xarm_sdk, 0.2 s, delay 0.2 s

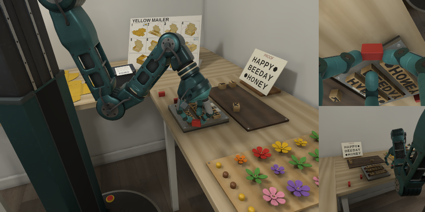R 415 29 919, 8 18 -98, -74 67 7, 28, tips 0 -23 152, 21 12 152, -17 10 150. Base. Camera 434 -594 1317, -19 85 -49, 98 17 -9
arm.set_servo_cartesian([414.5, 29.5, 918.7, 176.1, 10.8, -132.9])
arm.set_gripper_position(159)
arm.move_thumb(0.0, -22.9, 152.0)
arm.move_index(20.9, 12.1, 152.1)
arm.move_middle(-16.8, 9.7, 150.4)
base.move(0.0, 0.0, 0.0)

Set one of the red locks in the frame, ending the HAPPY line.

arm.set_servo_cartesian([414.1, 125.1, 919.7, 177.8, 12.5, -116.7])
arm.set_gripper_position(72)
arm.move_thumb(0.0, -18.8, 150.5)
arm.move_index(15.5, 9.4, 150.3)
arm.move_middle(-16.9, 9.3, 150.4)
base.move(-0.1, 0.0, 0.0)
